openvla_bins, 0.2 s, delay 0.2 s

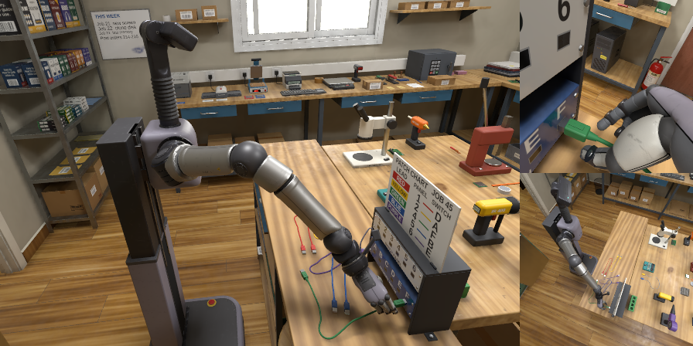R 318 320 774, 60 67 43, 11 47 -88, 12, tips 12 22 105, 13 57 105, 5 37 62, -8 34 55. Base. Camera 737, -4 -88 -47

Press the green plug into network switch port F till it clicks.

128 128 128 128 128 128 8 128 129 128 128 128 128 128 128 128 128 128 128 128 128 128
